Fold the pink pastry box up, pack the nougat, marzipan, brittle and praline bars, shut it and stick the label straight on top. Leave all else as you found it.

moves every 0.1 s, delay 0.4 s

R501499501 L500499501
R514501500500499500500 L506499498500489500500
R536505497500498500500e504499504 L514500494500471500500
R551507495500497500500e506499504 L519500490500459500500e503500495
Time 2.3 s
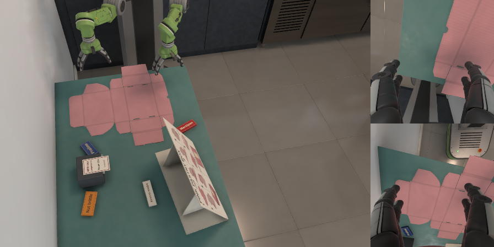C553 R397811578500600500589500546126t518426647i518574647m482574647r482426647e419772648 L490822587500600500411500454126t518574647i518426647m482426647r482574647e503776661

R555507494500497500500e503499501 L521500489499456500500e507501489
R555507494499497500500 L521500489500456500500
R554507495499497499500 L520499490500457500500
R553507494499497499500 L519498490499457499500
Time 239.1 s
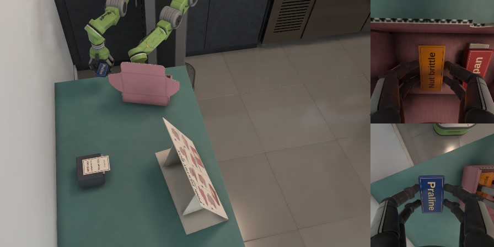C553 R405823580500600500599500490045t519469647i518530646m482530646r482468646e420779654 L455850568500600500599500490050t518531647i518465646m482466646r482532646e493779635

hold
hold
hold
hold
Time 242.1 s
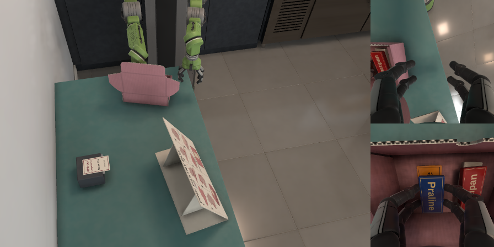C553 R455847567500600500599500490045t519469647i518530646m482530646r482469646e442778643 L520825569500600500599500490069t518542647i518458646m482458646r482542646e525783643

L498500501
R498499501
hold
hold
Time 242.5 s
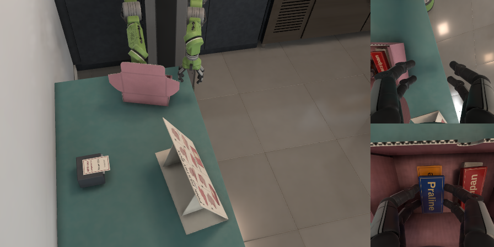C553 R455847567500600500599500490045t519469647i518530646m482530646r482469646e441778643 L520825569499600500599501490069t518542647i518458646m482458646r482542646e525783643

R500499502
Rt500504499i500494499m500494499r500507499 L498497497498505500500t500496500i500505500m500505500r500495500
Rt500501500i500499500m500499500r500501500 L494491489493519499500t500490500i500510500m500510500r500490500
Rt500499500i500501500m500501500r500499500 L490486482489531498500t500488500i500512500m500512500r500488500
Rt500498500i500501500m500501500r500498500 L489485479488536498500t500488500i500512500m500512500r500488500
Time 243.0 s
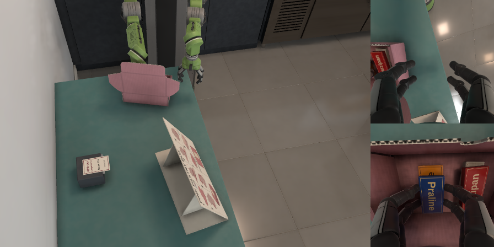C553 R454847567500600500599500490045t519469647i518530646m482530646r482469646e441778643 L520825569499600500599501490069t518542647i518458646m482458646r482542646e525783643

R499491501t500498500i500502500m500502500r500498500 L490484478488536499500t500498500i500503500m500503500r500497500
R500472501t500497500i500502500m500503500r500498500 L491484478487536499500t500494498i500509498m500509498r500491498
R499455501500499500500t500493500i500507500m500508500r500493500 L491484479487536498500t500497500i500503500m500503500r500497500
R496449502499497500500t500491500i500510500m500510500r500491500 L490483480487536498500t500497500i500503500m500503500r500497500
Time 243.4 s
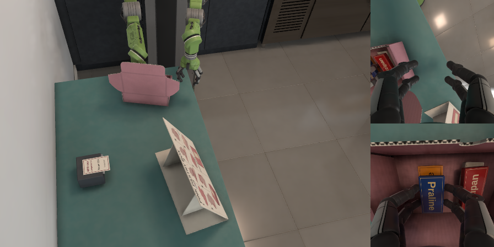C553 R454847567500600500599500490048t519468647i518532646m482531647r482468646e441778643 L518822564499600491594498465053t518534647i518465646m482466647r482534646e524785642

R489450503498493500500 L488478482487536499500t500501501i500499501m500499501r500501501
R480454504497487501500m500505500 L485471488488534499500t500499500i500502500m500502500r500499500
R472457505495481502500 L482465495489529499500t500495499i500507499m500507499r500493499
R467460506493477502500 L480461505492521499500t500499500i500501500m500501500r500499500
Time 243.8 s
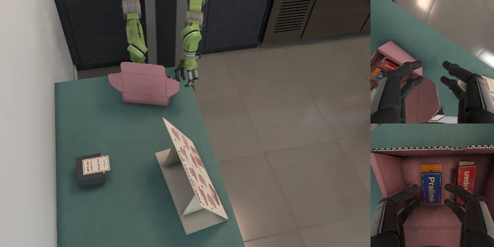C553 R454837567499600499600500491054t519464647i518534646m482535647r482465646e441774644 L513815553492597475562486423037t518527646i518474646m482474646r482525645e523787639

R465462506492475502500i500501500 L482465510495513500500
R464463505492475503500 L490480508498506500500m500497501r500503501
R466465503492473504500
R471471497491468504500
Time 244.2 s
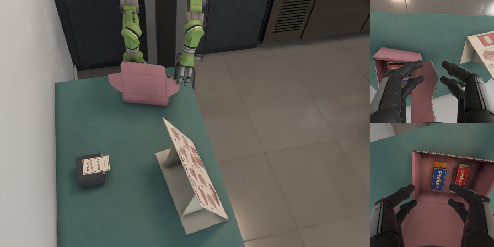C553 R447817568499600493600502509069t519457647i518542646m482542647r482458646e438769648 L506803547478592466518470406034t518525646i518476646m482476646r482524646e524784635

R477478490489465504500 Lr500501500
R485487485488463504500
R492494482488462503500
R495497479487462503500
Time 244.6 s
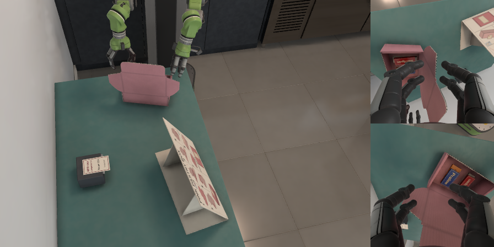C553 R432801570500598480589509545070t519457647i518543646m482543647r482457646e431770653 L501794550474590465506465406035t518526647i518475646m482475647r482525646e523781635

R497499482488468503500e490512488 Le500499499
R499500491493483502500
hold
R501498501
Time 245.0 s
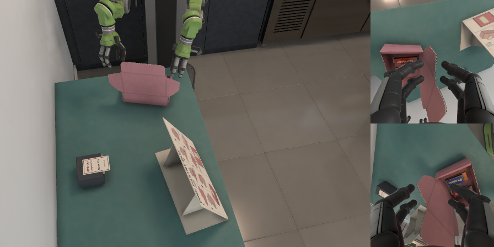C553 R425794563510594466552524582070t519457647i518543646m482543647r482457646e425773651 L501794550474590465506466406035t518526647i518475646m482475647r482525647e523781635

hold
hold
L500499501
hold
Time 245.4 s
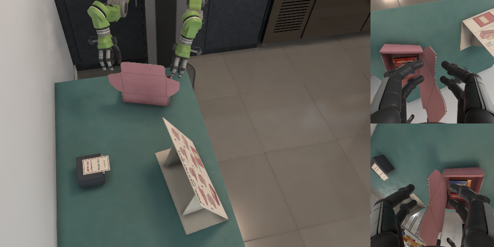C553 R424794557518590461525535590070t519457647i518543646m482543647r482457646e422776649 L501794550474590465506466406035t518526647i518475646m482475647r482525647e523781635

R501500501
hold
hold
hold
R501505501498500500500t500504500i500495500m500495500r500505500 L498506501498500500500
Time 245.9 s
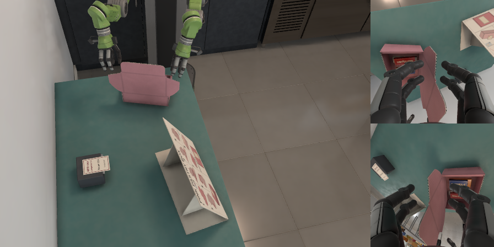C553 R424794557518590460525535590070t519457647i518543646m482543647r482457646e422776649 L501794550474590465506466406035t518526647i518475646m482475647r482525647e523781635

R502512499497500500500t500510500i500490500m500490500r500510500 L496512500497500500500
R503515497497499500500t500512500i500488500m500488500r500512500 L496514498497500500500
R503514496t500512500i500488500m500488500r500512500 L496513495
R503513495t500502500i500498500m500498500r500502500 L496514495
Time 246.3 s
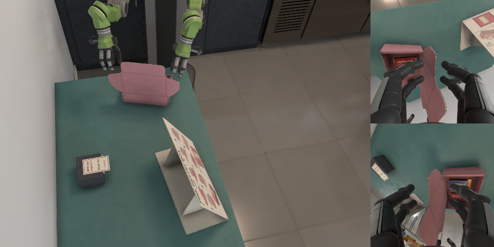C553 R425794557518590460525535590070t519457647i518543646m482543647r482457646e422776649 L501794550474590465506465406035t518526647i518475646m482475647r482526647e523781635

R503513494t500505499i500492499m500492499r500508499 L496513495
R503513494t500504500i500496500m500496500r500503500 L496512495
R503512496t500503499i500497499m500496499 L496511496
R502507498t500506499i500493499m500492499r500507499 L498508498
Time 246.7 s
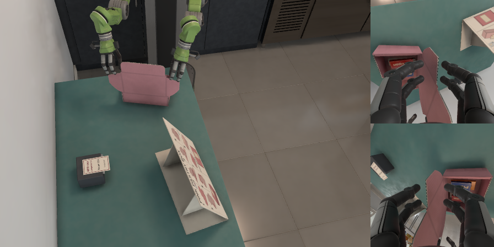C553 R426801555518589457525538589044t519470647i518531647m482530647r482470646e423781650 L500801548474589462506463407035t518526647i518475646m482475647r482526647e522785637

Rt500501500i500499500m500499500r500501500
Rt500504499i500495499m500495499r500505499
Rt500498501i500502501m500503501r500498501
hold
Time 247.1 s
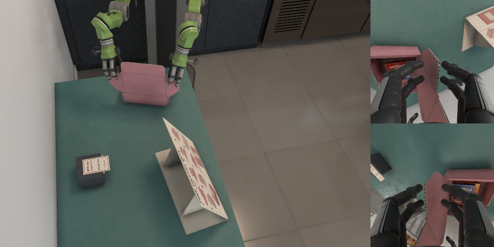C553 R427807553518589458525538589037t519474646i518527646m482526646r482473646e424783649 L498807546474589462506463407035t518526647i518475646m482475647r482526647e521787637

Rt500498501
Rt500505500i500496500m500496500r500504500 Lt500495500i500504500m500505500r500495500
Rm500495500
Rt500505500r500505500 Lt500495500i500504500m500506500r500495500
Rt500505500i500496500m500495500r500505500 Lt500495500i500504500m500506500r500495500
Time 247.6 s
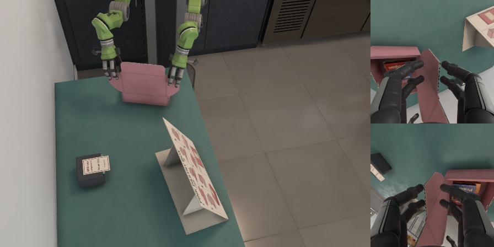C553 R427807553518589457525538589034t519475647i518525646m482525646r482475646e424783649 L498807545474589462506463408035t518526647i518475646m482475647r482526647e521788637

Rt500505500i500496500m500495500r500504500 Lt500495500i500504500m500506500r500495500
Rt500505500m500495500r500505500 Lt500495500i500504500m500506500r500495500
Rt500505500i500496500m500495500r500505500 Lt500495500i500504500m500506500r500495500
Rt500505500i500496500m500495500r500505500 Lt500495500i500504500m500506500r500495500
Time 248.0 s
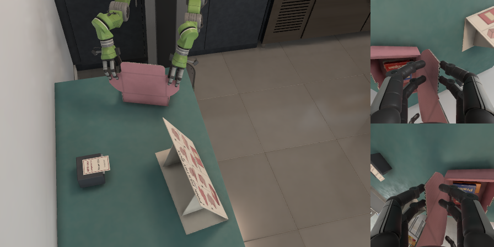C553 R427807552518589457525538589025t519480647i518521646m482521647r482479646e424783649 L498807545474589462506463408026t518520647i518479646m482480647r482521647e521788637

Rt500505500i500496500m500495500r500505500 Lt500495500i500504501m500506500r500495500
Rt500505500i500496500m500495500r500505500 Lt500495500i500504500m500506499r500495500
Rt500505500i500496500m500495500r500505500 Lt500495500i500505500m500506500r500495500
Rt499500500i500496500m500495500r500505500 Lt501500500i500506500m500501500r500495500
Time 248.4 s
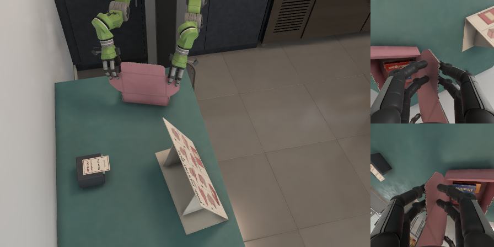C553 R427807552518589457525538589015t519486647i518517646m482515647r482485647e424783649 L498807545474589462506463408015t518514647i518483646m482487647r482515647e521788637

Ri500496501m500495500r500505500 Lt500501500r500495500
Ri500496501m500500499r500501500 Li500505500r500499500
Ri500495500m500500499 Li500506500m500501499
Rt500502499i500498499m500497499r500503499 Lt500494498i500507497m500510496r500491496
